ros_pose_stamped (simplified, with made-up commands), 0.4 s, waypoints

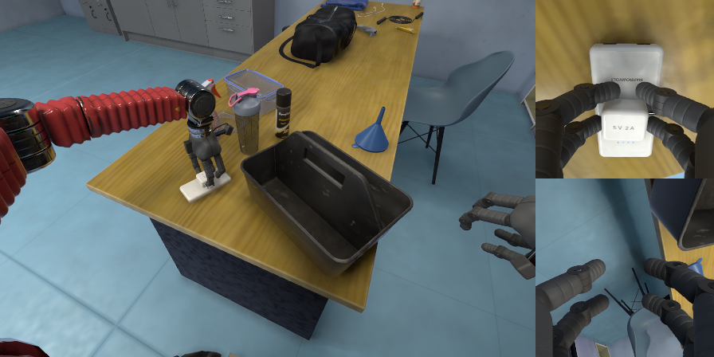R 473 -264 179, 50 17 -85, 41 82 41, 32, tips 18 -24 147, 18 24 147, -18 24 147, -18 -23 147. L 567 353 37, -3 1 -100, -56 -83 0, 12, tips 18 16 143, 18 -12 142, -18 -27 146, -18 27 146. Camera 111 25 575, 66 22 -72, 31 -95 0
right_pose: {position: {x: 0.4730, y: -0.2638, z: 0.1790}, orientation: {x: 0.260, y: 0.926, z: 0.156, w: 0.225}}
right_gripper: {position: 0.0325}
right_thumb: {thumb_x: 0.0184, thumb_y: -0.0240, thumb_z: 0.1469}
right_index: {index_x: 0.0184, index_y: 0.0245, index_z: 0.1469}
right_middle: {middle_x: -0.0184, middle_y: 0.0238, middle_z: 0.1467}
right_ring: {ring_x: -0.0184, ring_y: -0.0234, ring_z: 0.1466}
left_pose: {position: {x: 0.5666, y: 0.3526, z: 0.0370}, orientation: {x: -0.956, y: 0.294, z: 0.016, w: 0.002}}
left_gripper: {position: 0.0123}
left_thumb: {thumb_x: 0.0184, thumb_y: 0.0165, thumb_z: 0.1435}
left_index: {index_x: 0.0184, index_y: -0.0119, index_z: 0.1424}
left_middle: {middle_x: -0.0184, middle_y: -0.0268, middle_z: 0.1461}
left_ring: {ring_x: -0.0184, ring_y: 0.0269, ring_z: 0.1461}

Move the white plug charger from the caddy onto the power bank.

right_pose: {position: {x: 0.4732, y: -0.2638, z: 0.1789}, orientation: {x: 0.260, y: 0.926, z: 0.156, w: 0.225}}
right_gripper: {position: 0.0322}
right_thumb: {thumb_x: 0.0184, thumb_y: -0.0238, thumb_z: 0.1470}
right_index: {index_x: 0.0184, index_y: 0.0242, index_z: 0.1468}
right_middle: {middle_x: -0.0184, middle_y: 0.0237, middle_z: 0.1468}
right_ring: {ring_x: -0.0184, ring_y: -0.0233, ring_z: 0.1467}
left_pose: {position: {x: 0.5672, y: 0.3526, z: 0.0365}, orientation: {x: -0.956, y: 0.294, z: 0.016, w: 0.002}}
left_gripper: {position: 0.0594}
left_thumb: {thumb_x: 0.0184, thumb_y: 0.0388, thumb_z: 0.1461}
left_index: {index_x: 0.0184, index_y: -0.0391, index_z: 0.1461}
left_middle: {middle_x: -0.0184, middle_y: -0.0393, middle_z: 0.1461}
left_ring: {ring_x: -0.0184, ring_y: 0.0392, ring_z: 0.1462}
